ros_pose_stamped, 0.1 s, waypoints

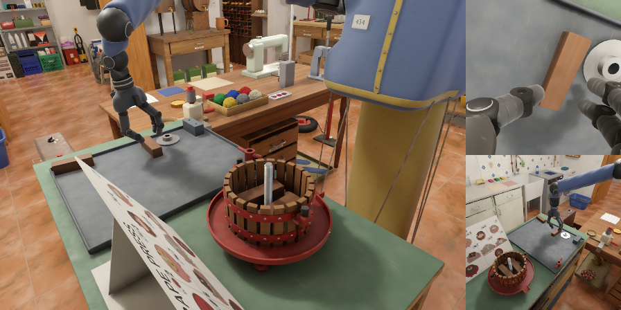R 821 -380 78, -12 3 -99, -96 -27 11, 48, tips 0 -10 176, 15 64 178, -15 56 179. Base. Camera 1109 562 520, -50 -72 -49, -81 59 -4
pose: {position: {x: 0.8211, y: -0.3798, z: 0.0783}, orientation: {x: 0.794, y: -0.605, z: -0.058, w: 0.024}}
gripper: {position: 0.0476}
thumb: {thumb_x: 0.0000, thumb_y: -0.0101, thumb_z: 0.1756}
index: {index_x: 0.0152, index_y: 0.0636, index_z: 0.1782}
middle: {middle_x: -0.0152, middle_y: 0.0564, middle_z: 0.1786}
base: {forward: 0.0000, left: 0.0000, turn_left: 0.000}

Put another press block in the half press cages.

pose: {position: {x: 0.8209, y: -0.3795, z: 0.0755}, orientation: {x: 0.794, y: -0.605, z: -0.058, w: 0.024}}
gripper: {position: 0.0470}
thumb: {thumb_x: 0.0000, thumb_y: -0.0095, thumb_z: 0.1754}
index: {index_x: 0.0152, index_y: 0.0643, index_z: 0.1781}
middle: {middle_x: -0.0152, middle_y: 0.0560, middle_z: 0.1786}
